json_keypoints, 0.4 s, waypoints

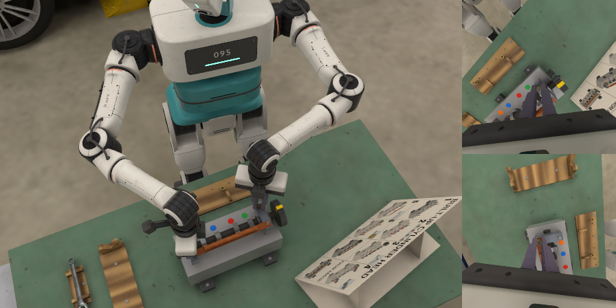R 580 -206 171, 1 0 -100, -97 24 -1, 12. L 495 8 167, 0 0 -100, 47 88 0, 12. Base. Camera 1039 -197 1342, -52 12 -84, 26 96 -2
{"right": {"points": [579.0, -205.9, 290.9, 595.2, -210.2, 171.0, 564.1, -202.7, 170.8]}, "left": {"points": [494.8, 8.4, 287.0, 502.3, 22.4, 166.9, 487.3, -5.8, 167.0]}, "base": [0.0, 0.0, 0.000]}

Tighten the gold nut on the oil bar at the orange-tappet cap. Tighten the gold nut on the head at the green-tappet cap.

{"right": {"points": [578.8, -206.1, 290.8, 600.9, -216.4, 171.0, 558.4, -196.5, 170.7]}, "left": {"points": [494.8, 8.4, 287.0, 509.9, 26.3, 167.0, 479.8, -9.7, 167.1]}}
